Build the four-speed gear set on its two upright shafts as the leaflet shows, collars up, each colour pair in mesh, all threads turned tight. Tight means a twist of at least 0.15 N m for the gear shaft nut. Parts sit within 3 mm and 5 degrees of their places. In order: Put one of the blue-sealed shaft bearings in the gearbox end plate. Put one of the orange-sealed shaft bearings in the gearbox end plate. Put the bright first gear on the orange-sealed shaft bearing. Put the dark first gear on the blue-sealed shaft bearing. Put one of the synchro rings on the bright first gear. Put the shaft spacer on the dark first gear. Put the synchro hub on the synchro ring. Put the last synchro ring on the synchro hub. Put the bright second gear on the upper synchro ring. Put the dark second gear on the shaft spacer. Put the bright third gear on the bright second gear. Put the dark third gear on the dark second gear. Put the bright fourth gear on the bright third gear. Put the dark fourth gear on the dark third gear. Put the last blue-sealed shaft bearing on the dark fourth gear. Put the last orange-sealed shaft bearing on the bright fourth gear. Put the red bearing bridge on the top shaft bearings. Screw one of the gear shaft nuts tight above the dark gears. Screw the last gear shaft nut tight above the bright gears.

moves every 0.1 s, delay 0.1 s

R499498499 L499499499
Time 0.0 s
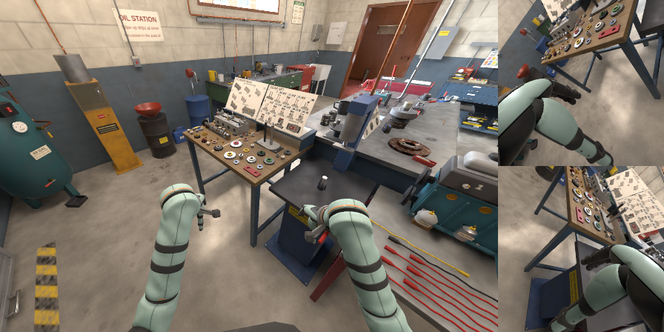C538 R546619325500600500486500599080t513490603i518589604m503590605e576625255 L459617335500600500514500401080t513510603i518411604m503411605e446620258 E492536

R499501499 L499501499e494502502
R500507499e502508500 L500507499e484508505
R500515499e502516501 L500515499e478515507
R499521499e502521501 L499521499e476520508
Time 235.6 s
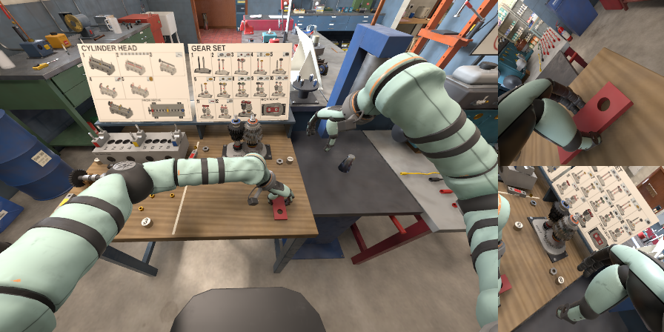C549 R546569336500600500464500593056t512505604i517574606m503574605e609563284 L525631322501600500400501498038t512486604i517435605m503435605e434571301 E499541

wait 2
Lt500487498i500509499m501504499
Lt501500500i500501500m500501500
Lt500501500i500499500m500499500
Lt500501500i500498500m500498500
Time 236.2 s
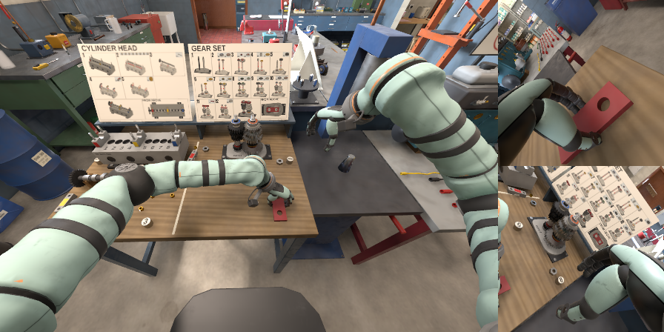C549 R545569336500600500464500593056t512505604i517574606m503574605e609563284 L525632322500600500400500498040t513488605i517435606m503434605e434572301 E499541

Lt500501500i500498500m500498500
Lt500502500i500497500m500497500
Lt500508500i500493500m500493500
Lt500507500i500495500m500495500
Lt500504500
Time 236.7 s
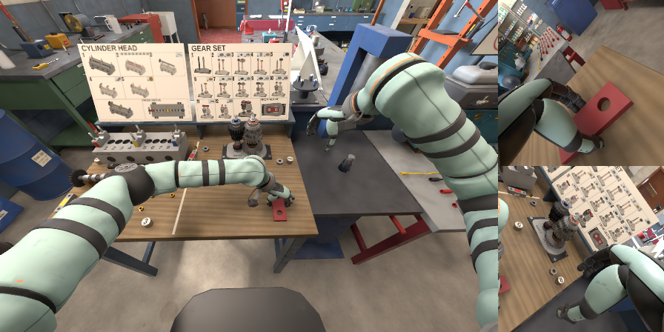C549 R545569336500600500464500593056t512505604i517574606m503574605e609563284 L525632322500600500400500498054t512494605i517428606m503427605e434572301 E499541

hold
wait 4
L499491499
L499479499
L499473493
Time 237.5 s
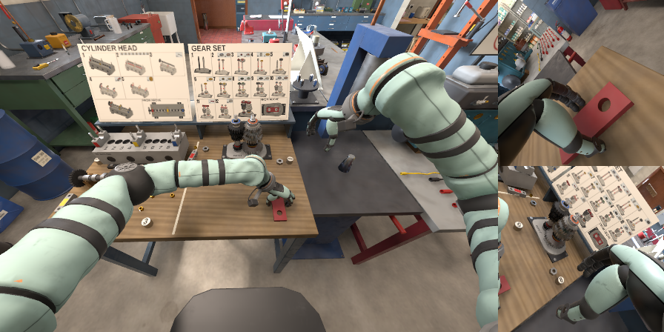C549 R545569336500600500464500593056t512505604i517574606m503574605e609563284 L525629322500600500400500498055t512495605i517427606m503427605e433569301 E499541

L499474484
L500481474
L500491465
L500497465
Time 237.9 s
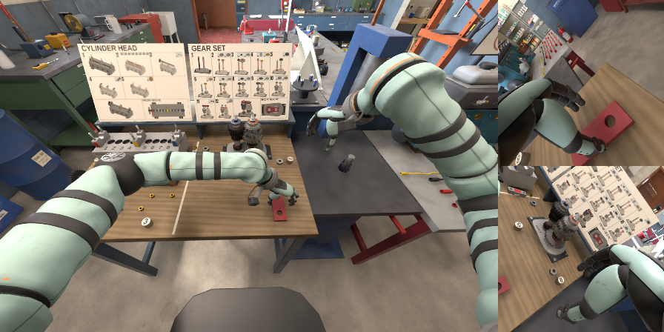C549 R546569336500600500464500593056t512505604i517574606m503574605e609563284 L525620314501600500400501498055t512495605i517427606m503427605e430564302 E499541

L500498471
L499499481
L499499491
hold
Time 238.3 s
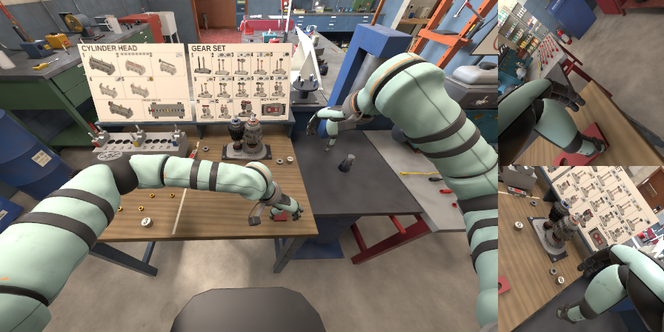C549 R546569336500600500464500593056t512505604i517574606m503574605e609563284 L525620304500600500400500498055t512495605i517427606m503427605e430564302 E499541

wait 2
Li500499500m500501500
Lt500503500i499495500m500509498
Lt500509500i497489500m501528483
Lt500513499i496486498m502533467
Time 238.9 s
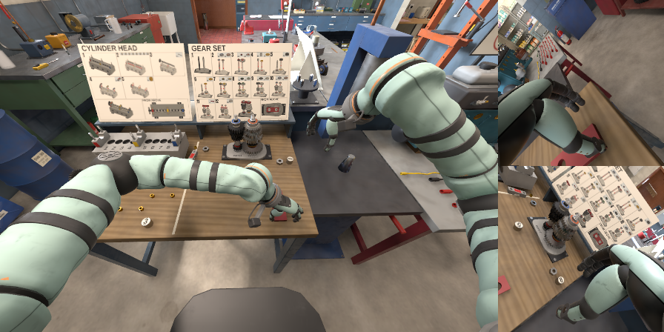C549 R546569336500600500464500593056t512505604i517574606m503574605e609563284 L525620303500600500400500498055t512496605i517424606m503433604e430564302 E499541

Lt500512499i496489498m502524465
Lm501510477
hold
Lm500501495
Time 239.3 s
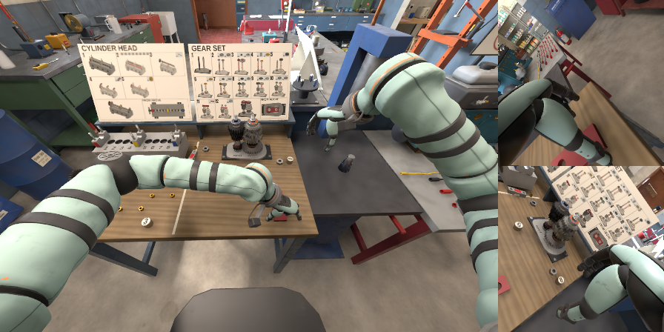C549 R546569336500600500464500593056t512505604i517574606m503574605e609563284 L525620303500600500400500498060t512510603i513411604m505463567e430564302 E499541

Lm500500496
hold
R496505497500498500500 L493498503500496500500t500491501i500505502
R492516494500494500500 L483496509500490500500t500485501i500511502
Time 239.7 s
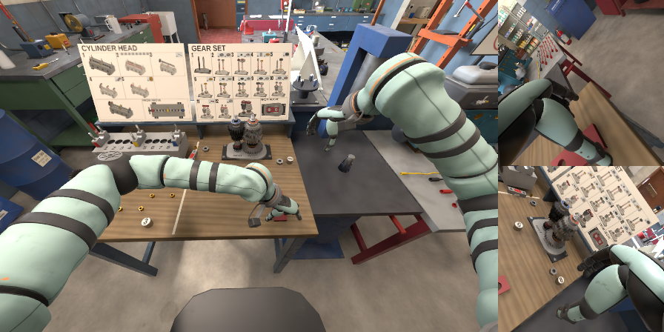C549 R545570336500600500464500593056t512505604i517574606m503574605e609564283 L525620304500600500400500497060t512510603i513411604m505463563e429564302 E499541

R487527491500490500500 L476495514500485500500t500486501i500511502
R483536488500487500500e491538492 L473495516500482500500t500489500i500512500
R482541487500485500500e488543489 L473495517500481500500t500490500i500510500
R481542487500484500500e487541486 L473494517500481500500t500494500i500509500
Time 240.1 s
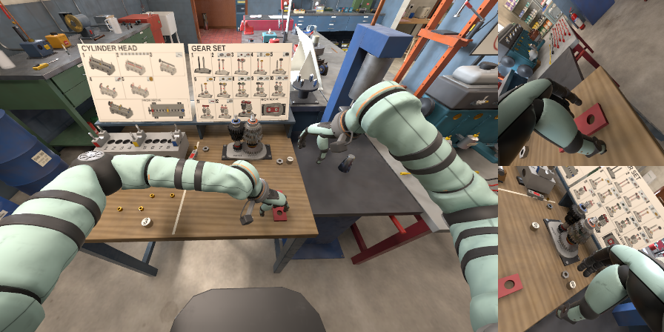C549 R540583332500600500449500586056t512505604i517574606m503574605e606579280 L515618310501600500404500474036t512494605i513426606m505463563e418563300 E499541

R484536488500484500500e488533487 L473494516500481500500t500495500i500503500
R489524491500484500500e491523490 L472495516500482500500i500503500
R492517494500483500500 L472495517500482501500t501500500i500501500
R493515495500483500500 L473494517500481501500t501492499i501509499m500500498
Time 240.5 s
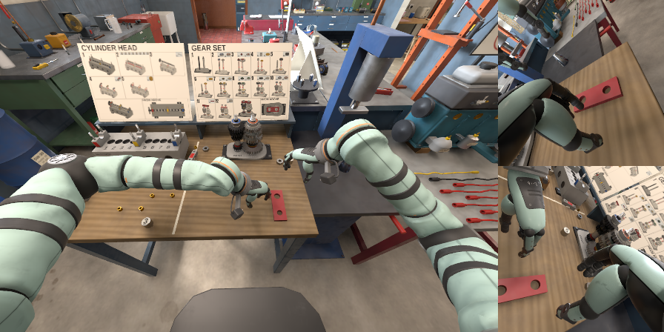C549 R534598328500600500429500570056t512505604i517574606m503574605e602590275 L503617318501600500415500447027t512488605i513431606m505463563e409561297 E499541

R493515494500483500500 L473495517500481500500t500499500i500501500m500500499
R493514495500483500500 L473496517500482500500t500489498i501510498m500500499
R493514495500483500500 L473496516500482501500t500503500i500498500m500500501
R493515494500483500500 L473496517501481501500t500504500
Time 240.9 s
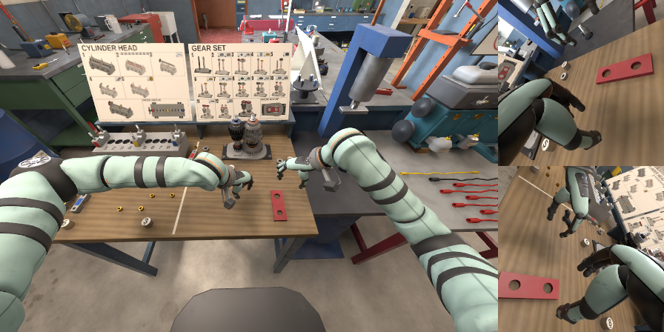C549 R531605326500600500413500549056t512505604i517574606m503574605e600594273 L491615326501600499434500425017t513481604i513439605m505463561e402560294 E499541

R493515494500483500500e490510498 L473497517501481500500
R493515494500483500500e489510499 L473497517500481500500
R493514495500483500500 L473498517500482501500
R493515495500483500500 L473498517500482501500
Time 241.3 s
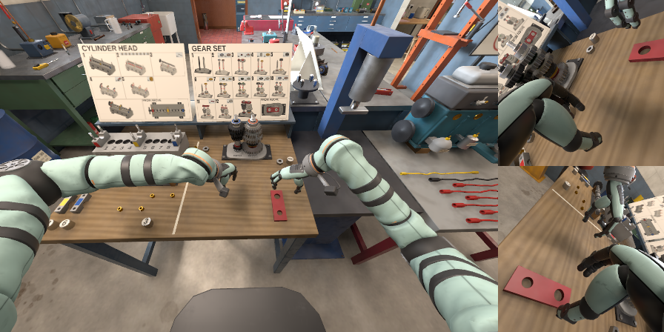C549 R528613324500600500403500525056t512505604i517574606m503574605e596598273 L479614335501600500458500409025t513487604i513435605m505463562e397559291 E499541

R494515495501484500500 L473498517500481500500
R494514494501485500500 L473499516500481500500e496495498
R495509495500488500500 L473499516501481501500
L473498517501482501500
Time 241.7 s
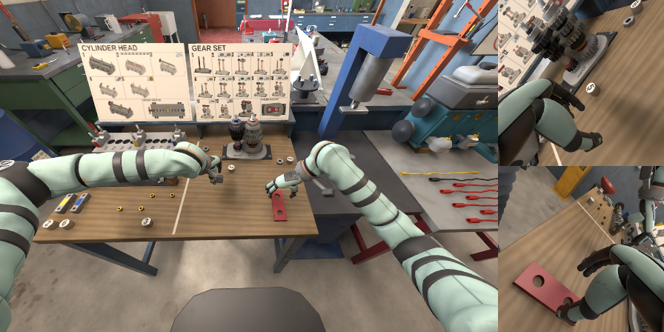C549 R525619322499600500400499501056t512505604i517574606m503574605e593600273 L467614342501600499485500401025t513487604i513434605m505463562e395557290 E499541

R500500499 L473498517500482500500
L474498517500481500500
L475499515500482501500
L478499514500485501500
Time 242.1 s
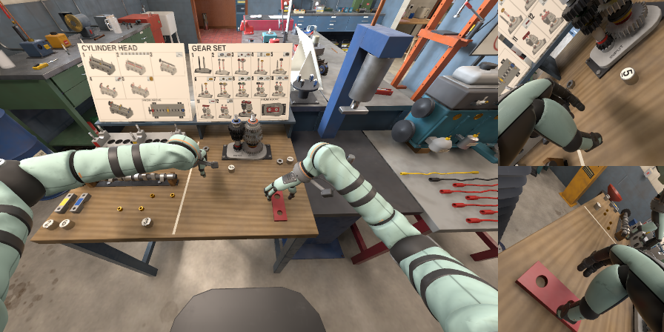C549 R525620322500600500400500498056t512505604i517574606m503574605e593600273 L455614350501600499514499401025t513487604i513434605m505463562e394556289 E499541

R500498499 L485498510501489500500
L493498503
hold
L500498499500500501500
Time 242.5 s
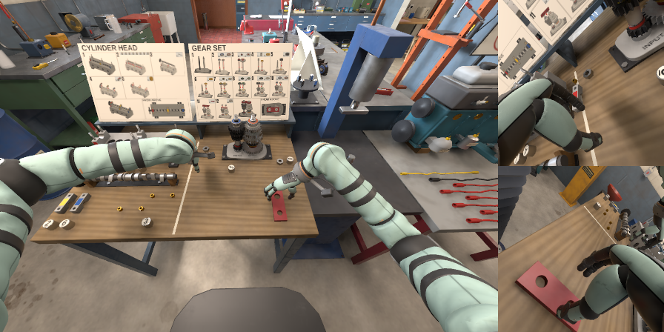C549 R525620322500600500400500498056t512505604i517574606m503574605e593600273 L449614354501600500527500404025t513487604i513434605m505463562e394556289 E499541

hold
L501499499
R500503500
R501510500500500499500
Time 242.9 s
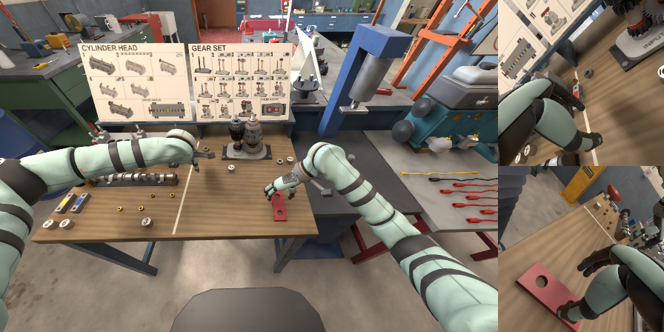C549 R525620322500600500400500498056t512505604i517574606m503574605e593600273 L450614354500600500527500404025t513487604i513434605m505463562e394556290 E499541

R501514499
R501515499
R501513499e493509494
R500510499
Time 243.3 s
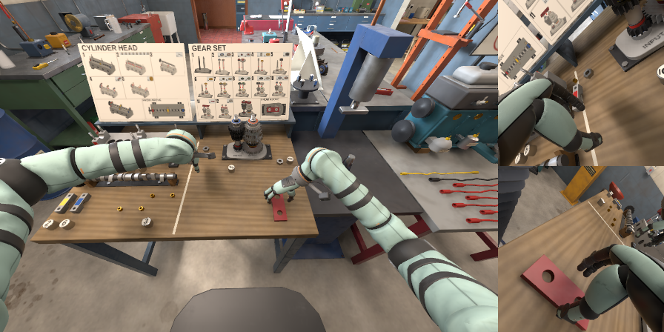C549 R525627322500600500400500498056t512505604i517574606m503574605e591603270 L450614354500600500527500404025t513487604i513434605m505463562e395556290 E499541

R500509499
R500508499
R500506499
hold
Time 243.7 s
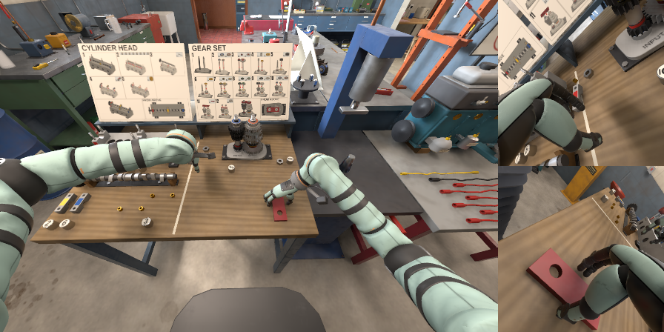C549 R525631322500600500400500498056t512505604i517574606m503574605e590605269 L450614354500600500527500404025t513487604i513434605m505463562e395556290 E499541

hold
Rt500503500i500498500m500497500
Rt500509500i500492500m500491500
R501499499t500512500i500489500m500488500 L500498499
Rt500512500i500489500m500488500
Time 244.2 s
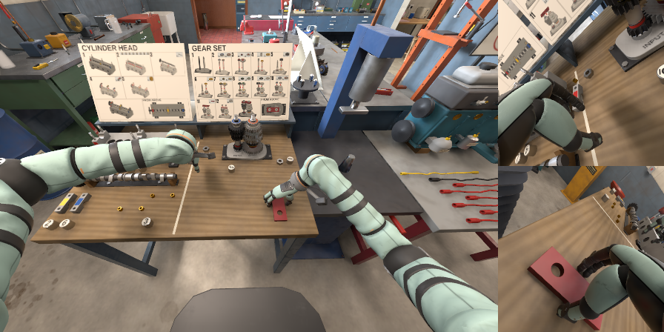C549 R525632322500600500400500498047t512510604i517570606m503569605e590605269 L450614354500600500527500404025t513487604i513434605m505463562e395556290 E499541

Rt500499500i500498500m500501500
Rt501508499i500498499m500499499
Rt502518496i500492498m500496498
Rt502524494i500488498m500492498
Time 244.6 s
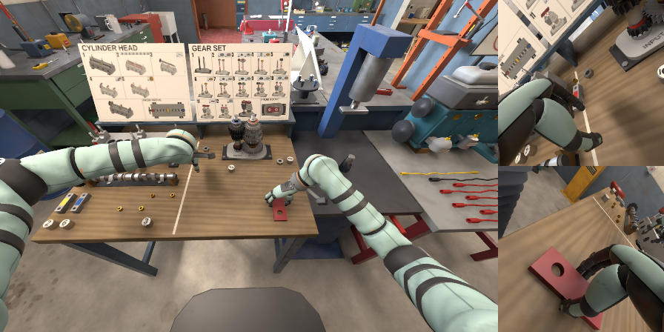C549 R526632322500600500400500498040t513514604i518566605m503566605e590605269 L450614354500600500527500404025t513487604i513434605m505463562e394556290 E499541

Ri500487498
Rt501524494i500484497m500488498
Rt501523494
hold
Rt501524494
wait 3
R500489500
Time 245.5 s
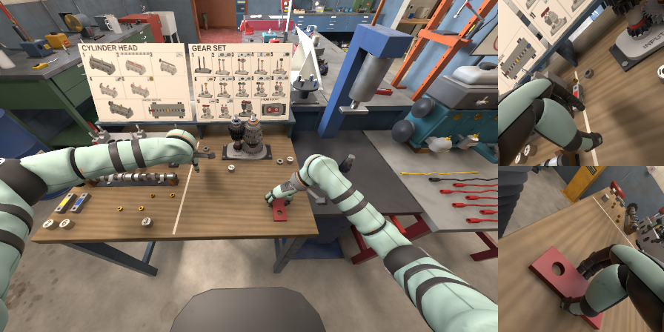C549 R526632322500600500400500498038t513515604i518566605m503566605e590605269 L450614354500600500527500404025t513487604i513434605m505463562e395556290 E499541

R499479501
R496474505500504500500
R492472510500508500500
R488469516500513500500e492489519
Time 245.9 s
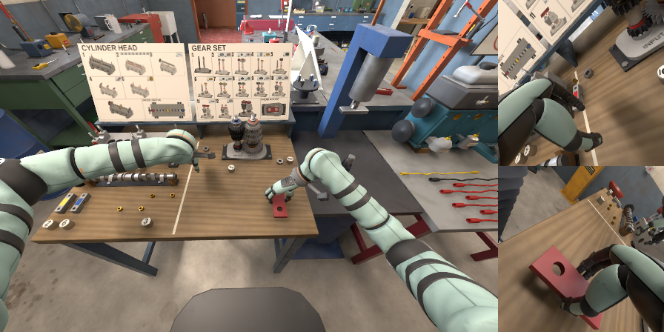C549 R524623324501600500400501502038t513515604i518566605m503566605e591600274 L449614354500600500527500404025t513487604i513434605m505463562e394556290 E499541

R485467521500516500500e488488521
R484466523500517501500e487485523
R484466524500518501500e486483523
R484467524501518500500
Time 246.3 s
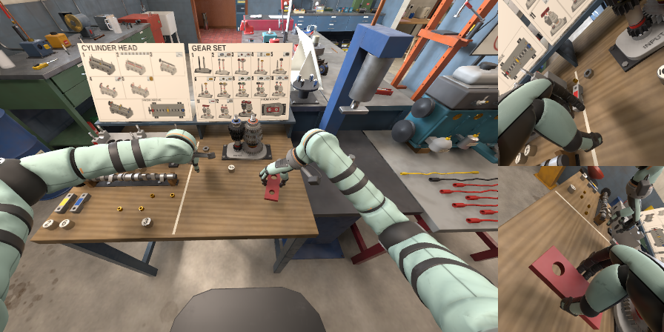C549 R518610334500600499404501526038t513515604i518566605m503566605e586594284 L450614354500600500527500404025t513487604i513434605m505463562e395556289 E499541

R483467523501518500500
R484467523501518500500
R484466523501517500500
R483467523501517500500
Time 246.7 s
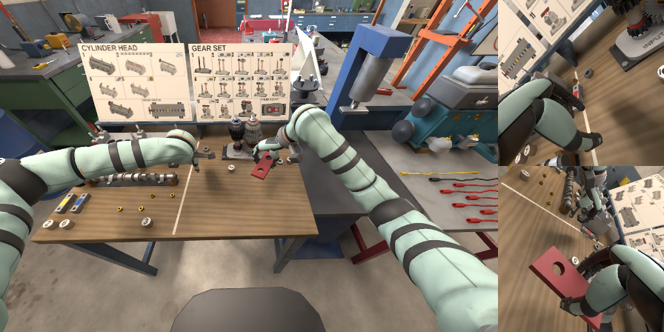C549 R511596345501600499414501552038t513515604i518566605m503566605e579584294 L450614354500600500527500404025t513487604i513434605m505463562e395556289 E499541

R483468523501518500500
R486471521501518501500e478480515
R488477517501517500500
R491483513501517500500
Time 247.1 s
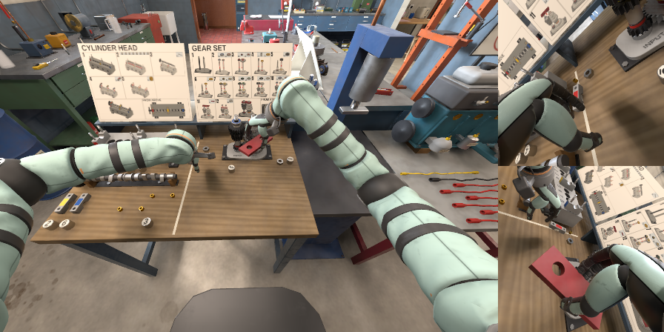C549 R504583355500600499431501572038t513515604i518566605m503566605e570574301 L450614354500600500527500404025t513487604i513434605m505463562e395556289 E499541

R494487509501518500500
R495489507501518500500
R495489507501518500500
R495490507501517500500
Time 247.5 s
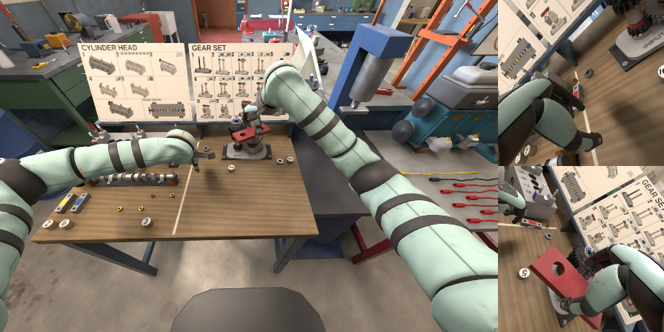C549 R501578360500600499453501588038t513515604i518566605m503566605e565568304 L450614354500600500527500404025t513487604i513434605m505463562e395556289 E499541

R494490507500517500500
R494489508500518500500
R495489507501518500500
R495490507501517500500
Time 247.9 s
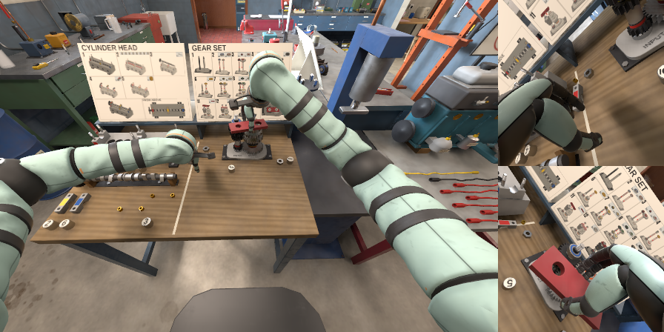C549 R498574364500600499479501598038t513515604i518566605m503566605e558562305 L450614354500600500527500404025t513487604i513434605m505463562e395556289 E499541

R496491507500516500500
R498493503501510500500
R500496500501503500500
hold
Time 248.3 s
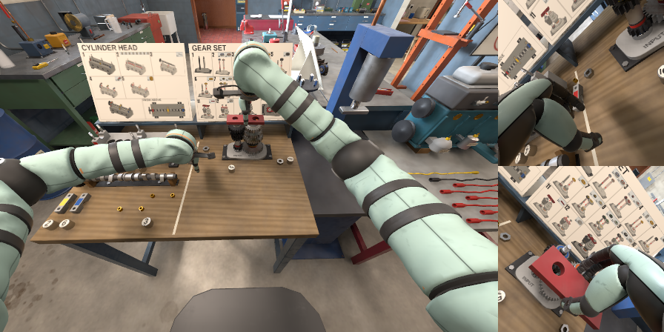C549 R496572367500600500498500600038t513515604i518566605m503566605e554559306 L450614354500600500527500404025t513487604i513434605m505463562e395556289 E499541

hold
R501498498
hold
B504500500
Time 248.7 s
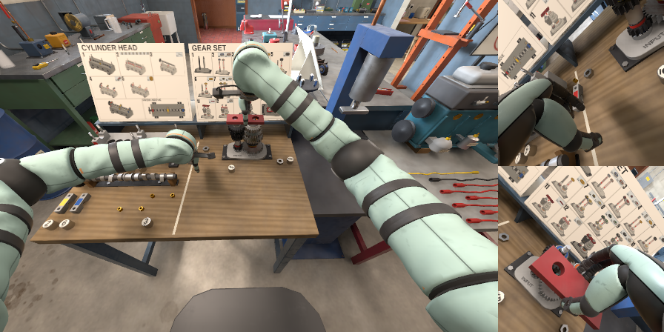C549 R496572367500600500497500600038t513515604i518566605m503566605e554559306 L450614354500600500527500404025t513487604i513434605m505463562e395556289 E499541

B515501500
B528502500
B539502500
B544502500
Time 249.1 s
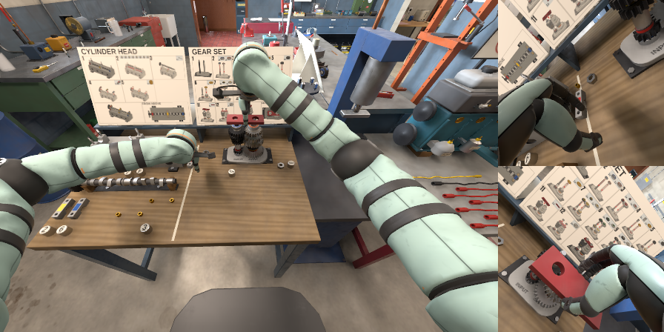C548 R496572368500600500497500600038t513515604i518565605m503566605e553559308 L450614355500600500527500404025t513487604i513434605m505463562e395557292 E499541

B542502501
B533502501
Rt500524494m501489497 B519501500
hold
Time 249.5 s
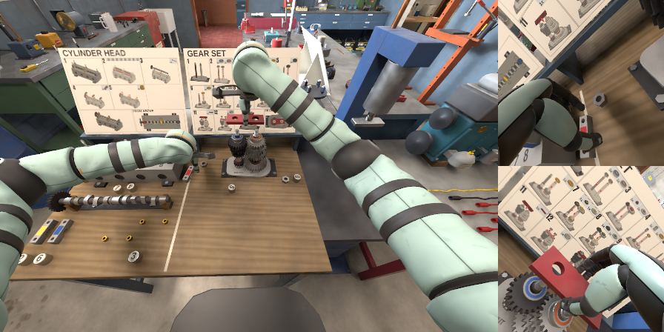C549 R496573365500600499497501600038t513515604i518565605m503566605e554559303 L450615352500600499527499404025t513487604i513434605m505463562e395555286 E499541

hold
hold
hold
hold
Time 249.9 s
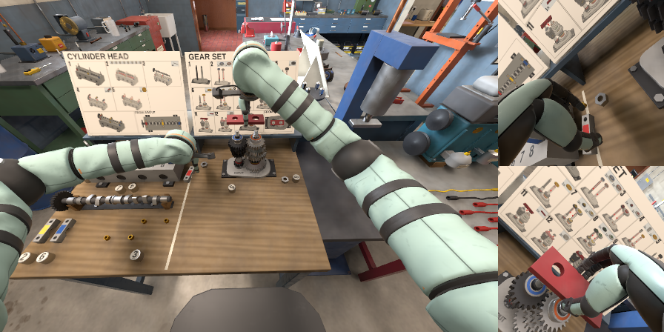C548 R496571367500600500497500600038t511514604i518565605m504566605e554559307 L450614354500600500527500404025t513487604i513434605m505463562e395556291 E499541

hold
hold
hold
hold
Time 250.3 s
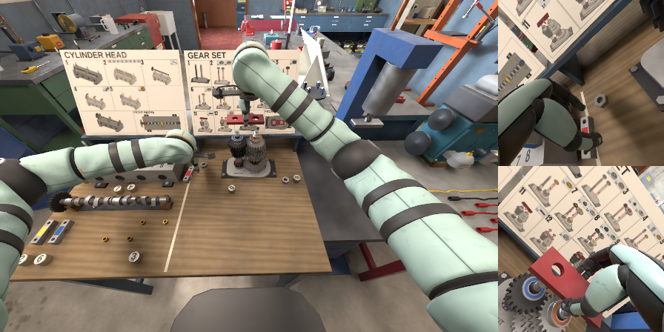C549 R496572367500600500497500600038t511514604i518565605m504566605e554559306 L450614353500600500527500404025t513487604i513434605m505463562e395556289 E499541

Rt503525494i499485498
R501502499 L501501506
R502509498 L501505516
R503512497 L501508524
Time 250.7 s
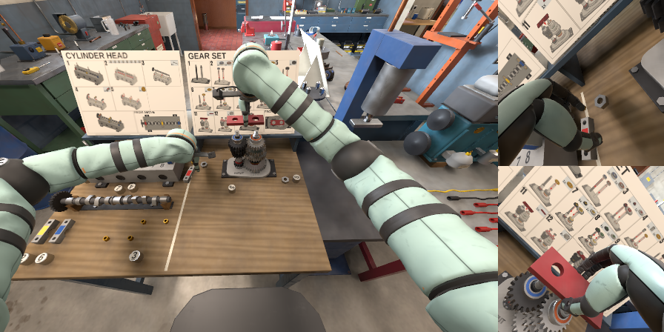C549 R496574367500600500497500600038t512514604i518565606m504566605e554561306 L450616357500600500527500404025t513487604i513434605m505463562e397557291 E499541

R503510497 L502509528
R502507497500501500500 L502508526
R501502498 L501506521
L500503513
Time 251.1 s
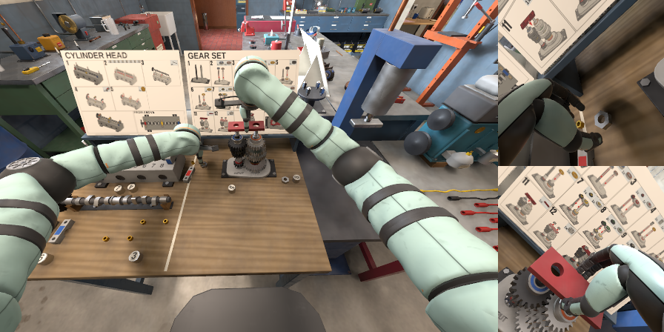C549 R497578366500600500498500600038t512514604i518565606m504566605e555563305 L450620368500600499527499404025t513487604i513434605m505463562e403561294 E499541

L500500505
hold
hold
hold
hold
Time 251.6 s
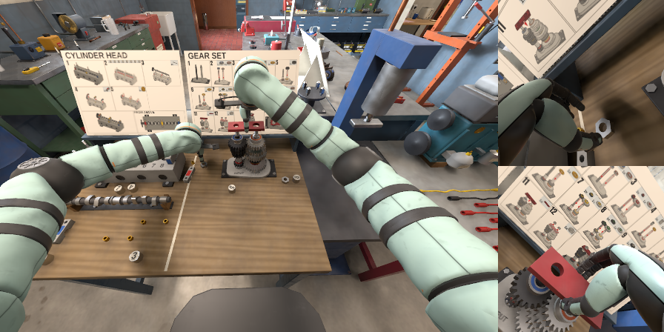C549 R497578366500600500498500600038t512514604i518565606m504566605e555563305 L450620370500600500527500404025t513487604i513434605m505463562e404561295 E499541

L502498499
R502498499 L503498499
hold
hold
hold
